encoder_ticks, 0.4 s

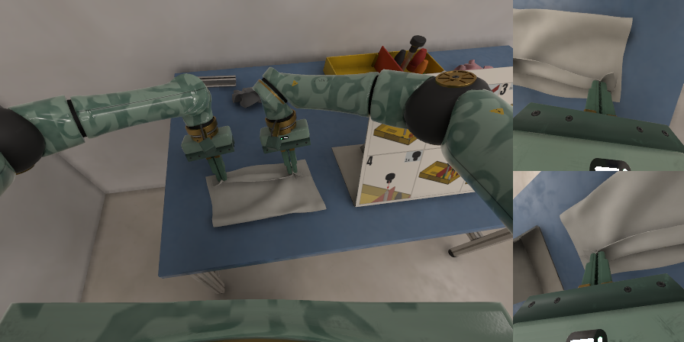R joints 84 7 -105 62 -123 114 -160, 461 -93 35, -32 -26 -91, -3 96 -27, 2. L joints 75 26 -91 80 126 -94 85, 439 89 33, -34 -21 -92, -13 97 -18, 2. Torso joints 369. Base. Head 0 57. Camera 125 0 542, 54 0 -84, 0 -100 0
2999,2126,849,2758,647,3346,226,2,2907,2339,1008,2956,3479,978,3017,2,369,0,0,2048,2047,2699

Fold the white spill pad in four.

2998,2124,849,2752,647,3344,223,5,2908,2338,1008,2952,3480,977,3016,4,369,0,0,2048,2047,2699
